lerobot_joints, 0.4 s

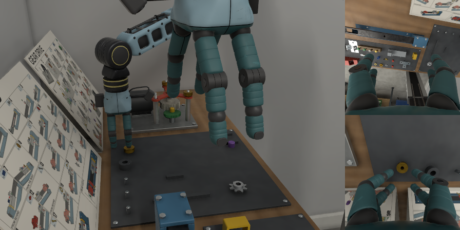R joints 43 34 -58 60 56 -73 -63, 525 -298 898, 0 0 -100, 14 99 0, 35, tips 18 -26 131, 19 26 131, -19 26 131, -19 -25 131. L joints 73 40 -70 98 -102 100 -35, 489 163 1156, 0 0 -100, 0 -100 0, 112, tips 19 66 131, 19 -66 131, -19 -66 131, -19 66 131. Torso joints 900. Base. Camera 627 473 1286, -28 -88 -39, -95 31 -2
{"right_j1.pos": 42.9, "right_j2.pos": 34.4, "right_j3.pos": -57.5, "right_j4.pos": 60.0, "right_j5.pos": 56.2, "right_j6.pos": -73.0, "right_j7.pos": -62.5, "right_grip.pos": 32, "right_thumb_x.pos": 18.4, "right_thumb_y.pos": -25.6, "right_thumb_z.pos": 131.2, "right_index_x.pos": 18.6, "right_index_y.pos": 25.9, "right_index_z.pos": 131.3, "right_middle_x.pos": -18.6, "right_middle_y.pos": 25.6, "right_middle_z.pos": 131.2, "right_ring_x.pos": -18.6, "right_ring_y.pos": -25.5, "right_ring_z.pos": 131.2, "left_j1.pos": 72.5, "left_j2.pos": 40.2, "left_j3.pos": -69.8, "left_j4.pos": 98.3, "left_j5.pos": -102.1, "left_j6.pos": 100.2, "left_j7.pos": -35.3, "left_grip.pos": 100, "left_thumb_x.pos": 18.6, "left_thumb_y.pos": 66.1, "left_thumb_z.pos": 131.0, "left_index_x.pos": 18.6, "left_index_y.pos": -66.1, "left_index_z.pos": 131.0, "left_middle_x.pos": -18.6, "left_middle_y.pos": -66.1, "left_middle_z.pos": 131.0, "left_ring_x.pos": -18.6, "left_ring_y.pos": 66.2, "left_ring_z.pos": 131.0, "t1.pos": 899.8, "forward.pos": 0.0, "left.pos": 0.0, "turn_left.pos": 0.0}

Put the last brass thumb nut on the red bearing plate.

{"right_j1.pos": 42.4, "right_j2.pos": 31.2, "right_j3.pos": -57.9, "right_j4.pos": 53.6, "right_j5.pos": 55.7, "right_j6.pos": -69.5, "right_j7.pos": -64.9, "right_grip.pos": 32, "right_thumb_x.pos": 18.3, "right_thumb_y.pos": -25.5, "right_thumb_z.pos": 131.2, "right_index_x.pos": 18.6, "right_index_y.pos": 26.1, "right_index_z.pos": 131.3, "right_middle_x.pos": -18.6, "right_middle_y.pos": 26.0, "right_middle_z.pos": 131.2, "right_ring_x.pos": -18.6, "right_ring_y.pos": -25.3, "right_ring_z.pos": 131.2, "left_j1.pos": 72.5, "left_j2.pos": 40.2, "left_j3.pos": -69.8, "left_j4.pos": 98.3, "left_j5.pos": -102.1, "left_j6.pos": 100.2, "left_j7.pos": -35.3, "left_grip.pos": 100, "left_thumb_x.pos": 18.6, "left_thumb_y.pos": 66.1, "left_thumb_z.pos": 131.0, "left_index_x.pos": 18.6, "left_index_y.pos": -66.1, "left_index_z.pos": 131.0, "left_middle_x.pos": -18.6, "left_middle_y.pos": -66.1, "left_middle_z.pos": 131.0, "left_ring_x.pos": -18.6, "left_ring_y.pos": 66.2, "left_ring_z.pos": 131.0, "t1.pos": 899.9, "forward.pos": 0.0, "left.pos": 0.0, "turn_left.pos": 0.0}
